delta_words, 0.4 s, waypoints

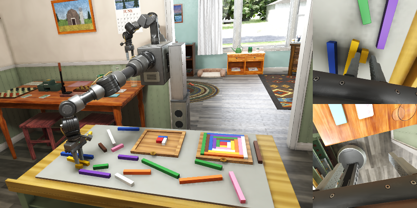R -274 314 2145, 0 100 0, 28 0 96, 110. L -456 647 984, 0 100 0, -37 0 -93, 24. Base. Camera 711, -3 35 94, 100 8 0

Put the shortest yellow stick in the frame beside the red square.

R right 3 up 1 near 1 tipaway 0 L right 2 up 1 near 1 tipaway 0 B513500499
